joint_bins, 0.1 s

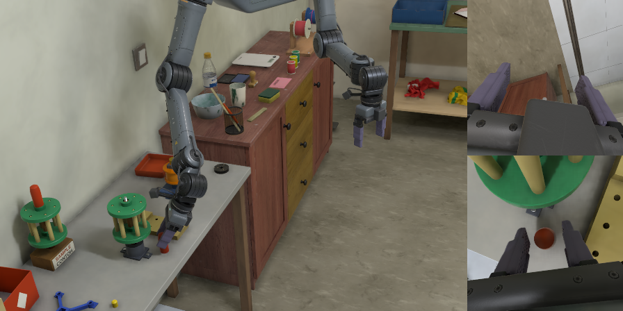R joints -3 28 3 52 2 -66 -67, 258 -629 49, -27 -46 -85, -86 50 1, 47. L joints 10 -5 -23 84 -2 -95 26, 460 61 215, 0 0 -100, 0 -100 0, 94. Torso joints 665. Base. Camera 1514 -1219 1092, -71 50 -49, 60 79 -7

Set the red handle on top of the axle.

128 128 128 128 128 128 128 18 128 128 128 128 128 128 128 255 128 128 128 128
